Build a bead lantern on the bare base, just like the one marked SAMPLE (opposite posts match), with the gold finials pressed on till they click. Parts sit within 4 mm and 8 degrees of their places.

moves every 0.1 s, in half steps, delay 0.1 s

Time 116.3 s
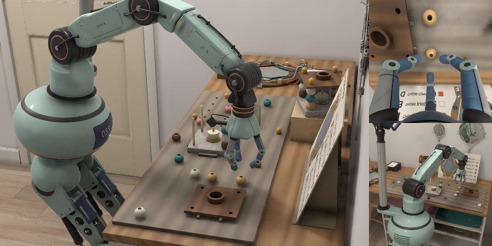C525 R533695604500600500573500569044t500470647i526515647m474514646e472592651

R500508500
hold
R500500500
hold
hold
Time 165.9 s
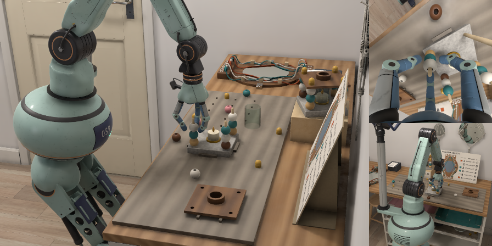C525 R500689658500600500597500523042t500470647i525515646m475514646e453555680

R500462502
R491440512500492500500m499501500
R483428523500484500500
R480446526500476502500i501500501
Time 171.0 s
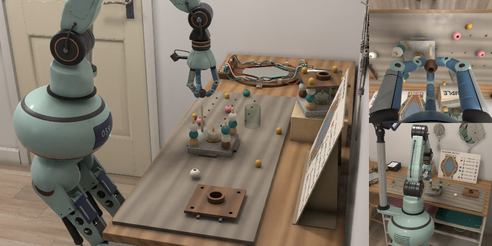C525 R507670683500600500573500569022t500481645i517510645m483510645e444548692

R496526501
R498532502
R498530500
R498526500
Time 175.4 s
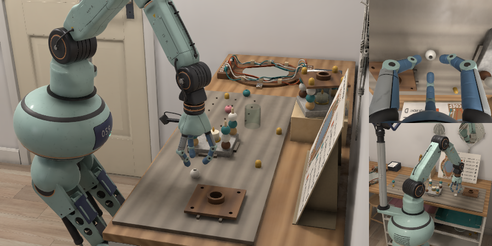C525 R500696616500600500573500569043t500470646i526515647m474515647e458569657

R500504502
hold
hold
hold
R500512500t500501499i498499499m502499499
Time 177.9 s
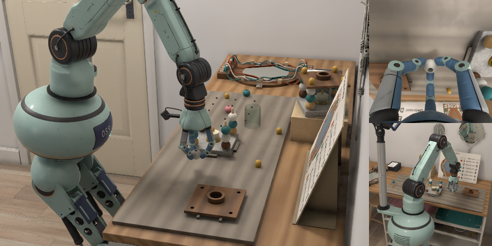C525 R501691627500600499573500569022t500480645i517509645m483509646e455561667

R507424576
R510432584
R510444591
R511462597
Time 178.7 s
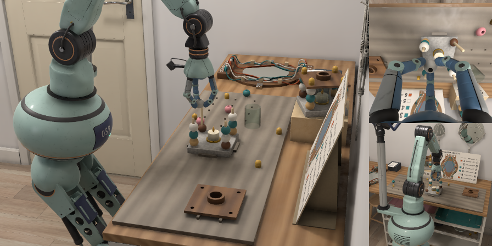C525 R505670668500600499573501569023t500480645i516509645m483509645e444548689

R509502576
R506502553
R504500530
R502500511
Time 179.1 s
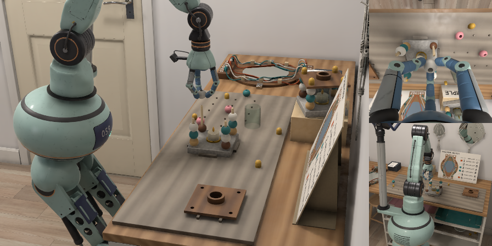C525 R507670683500600499573501569023t500481645i516509645m483509645e444548692

hold
hold
hold
hold
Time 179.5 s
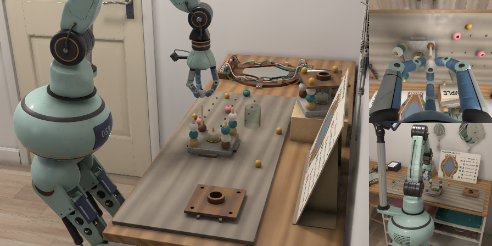C525 R507670683500600500573500569023t500481645i516509645m483509645e444548692

R500514502
R498528502
R498534502
R498532500
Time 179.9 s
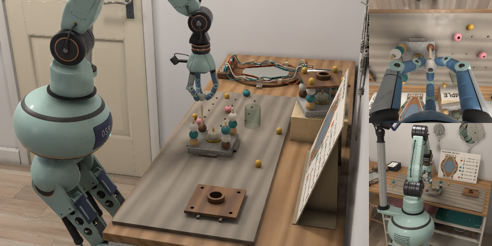C525 R507675683500600500573500569023t500481645i516509645m483509645e447549692

R498526500
R500524500
R500538500
R500554500m515493492
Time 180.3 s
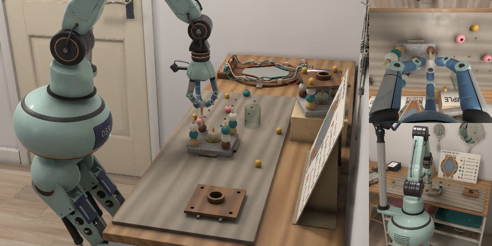C525 R507682683500600500573500569023t500481645i516509645m483509645e452552691

R500560500
R500556500
R500542500
R500524500t500506497i489497495m512495494
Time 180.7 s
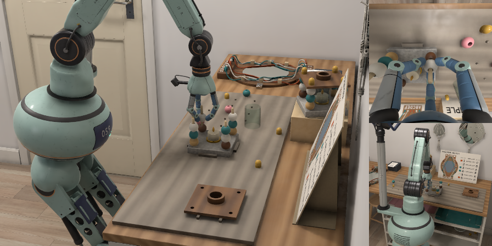C525 R507694683500600500573500569023t500481645i516509645m483509645e460558690

R500510500t500502499i496499498m504498498
Rt500499500i501501500m499500500
R500500500t500497500i503501500m497501500
Rt500495500i504502500m496502500
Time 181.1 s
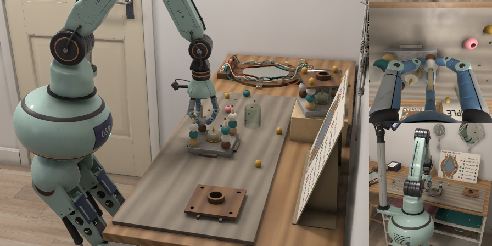C525 R507695683500600500573500569026t500479645i518510645m481510646e461559690

Rt500491501i508505501m493504501
Rt500493501i507504501m494504501
Rm496503501
R500498500
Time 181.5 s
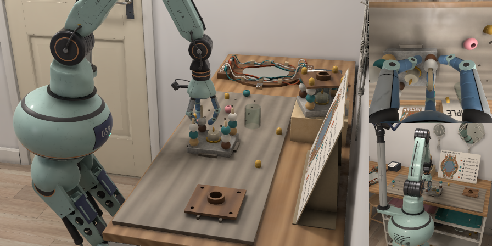C525 R507695683500600500573500569042t500471646i525514646m475514646e461559690

R500484500
R500464502
R501438504500498500500
R506418512500494500500
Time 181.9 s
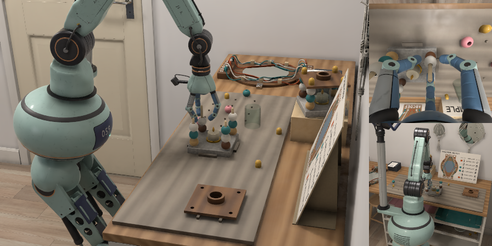C525 R507688684500600500572500569043t500471646i526514646m474514647e455554691

R517420533500492500500
R530436556500492500500
R540462575500490502500
R548486587500490502500
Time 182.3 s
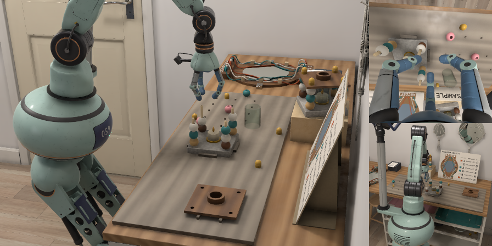C525 R513673695500600499567500574043t500471646i526514646m474514647e449550696

R551502592502490500500
R549510593502490500500
R549514591500490500500
R549518591500490498500
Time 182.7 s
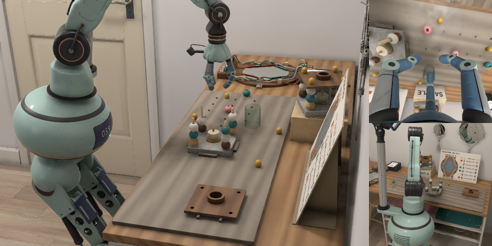C525 R525675718499600499561501579043t500471646i526514646m474514647e458556704

R547524591502490498500
R548526589502490498500
R550526589502490498500
R548526589502488498500
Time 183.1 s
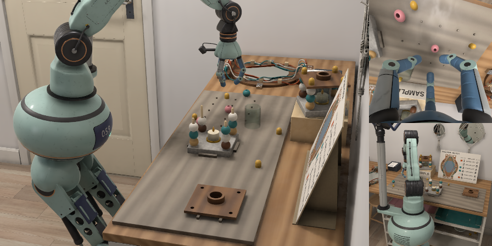C525 R534680736499600500555501583043t500471646i526514646m474514647e468565713

R547526591500488498500
R549526591500490498500
R549526591502490498500
R550526589502490500500
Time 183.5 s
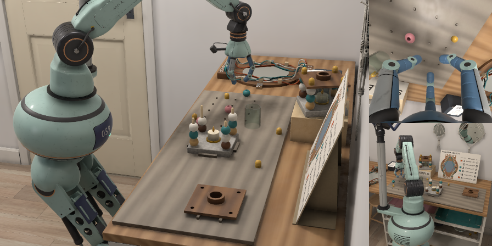C525 R544686756500600500548501588043t500471646i526514646m474514647e476579725

R545528584500490500500
R540532575500490498500
R527534551500492498500
R513532523502494498500
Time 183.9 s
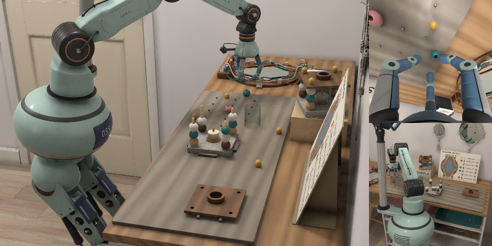C525 R553693772499600499541501591043t500471646i526514646m474514647e482595734

R506526508
R502518500
R500512500
hold
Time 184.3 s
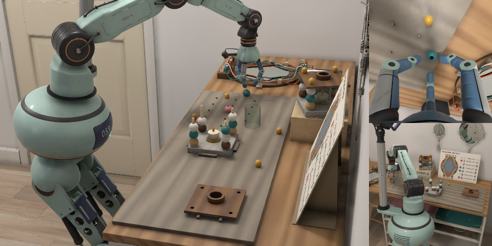C525 R553697773499600500541500591043t500471646i526514646m474514647e483598735

hold
hold
hold
R500512502t500501500i498499500m502499500
R497526503t500505499i493496498m508496498
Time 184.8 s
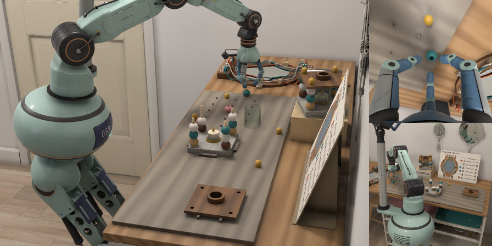C525 R553698773500600500541500591042t500471646i525514646m475514647e483599735

R497538503t500501500i498499500m503499499
R500542502t500505499i493496498m507496498
R500534500t500508501i494497501m506496501
R500520500t500510501i492496501m507496501
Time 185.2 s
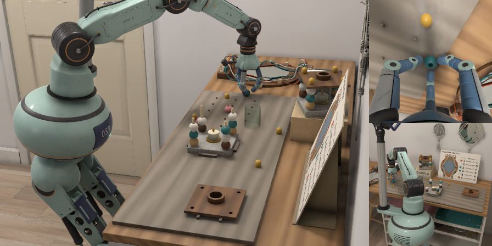C525 R553706773500600500541500591029t500476646i519511645m481511645e484603736

Rt500502501i500501501m499501501
Rt500503498i494497497m506497497
Rt500507495i488493493m513492492
Rt500510495i485491492m516490491
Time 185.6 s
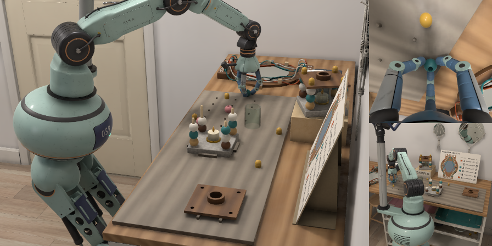C525 R553707773500600500541500591024t500480646i517509645m483510646e485604736

Rt500509495i486493493m515492492
R500500500
Ri487495493
hold
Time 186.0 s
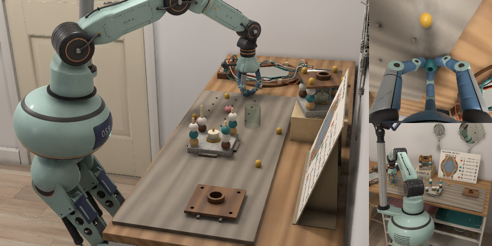C525 R553707773500600500541500591022t500480645i516509645m483509645e485604736

hold
R500488500
R497476495
R489466477
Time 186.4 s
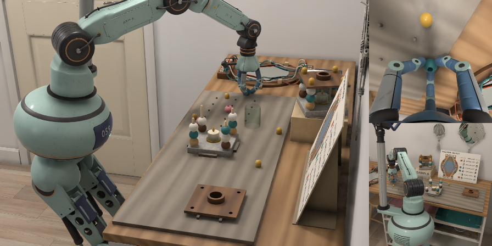C525 R552704773500600500541500591022t500480645i516509645m483509645e484602736

R477460456
R467458437
R460456423
R457456417
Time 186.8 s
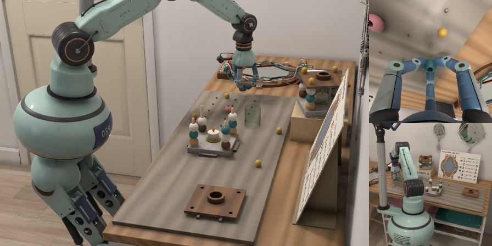C525 R546695760500600500541499591022t500480645i516509645m483509645e480586728

R455456416
R455458416
R456458414
R457458417t500508497i486496494m515492492
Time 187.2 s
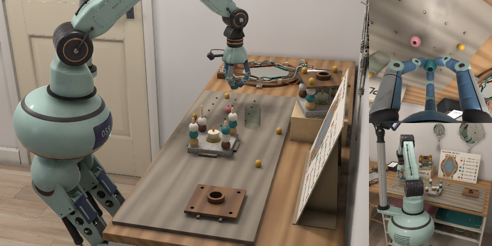C525 R535685739500600501541499591022t500480645i516509645m483509645e471570717

R457458417
R457458417
R457458417
R455462416
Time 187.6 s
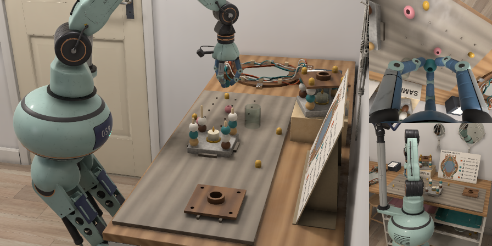C525 R527677723500600501541499591023t500480645i516509645m483509645e461558706

R456468414
R456476412
R455482410
R453490409
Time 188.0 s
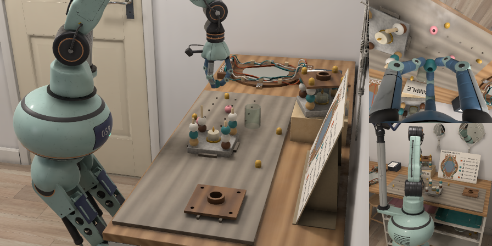C525 R517671703500600501541499591023t500480645i516509645m483509645e451551698

R454496412
R462498424
R469500438
R480500461
